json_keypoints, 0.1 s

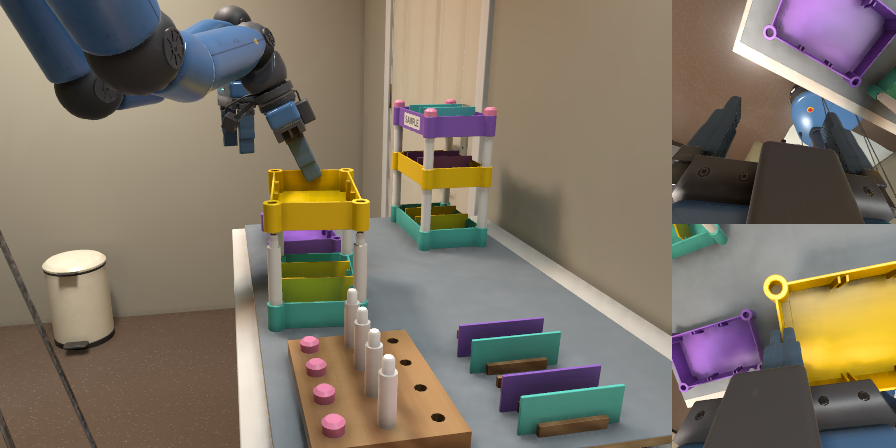R 535 167 199, 39 -16 -91, -39 -92 -1, 2. L 488 412 217, 0 0 -100, 0 -100 0, 94. Base. Camera 138 -688 394, 44 85 -29, 89 -46 0
{"right": {"points": [488.6, 185.8, 307.6, 539.7, 177.1, 198.8, 531.0, 156.5, 198.6]}, "left": {"points": [487.7, 412.0, 336.8, 487.6, 355.0, 216.8, 487.6, 469.0, 216.9]}, "base": [0.0, 0.0, 0.000]}

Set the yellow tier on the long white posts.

{"right": {"points": [489.4, 186.3, 304.2, 539.7, 175.8, 195.3, 532.0, 157.4, 195.4]}, "left": {"points": [487.4, 412.2, 336.9, 487.4, 355.2, 216.8, 487.4, 469.2, 216.9]}}
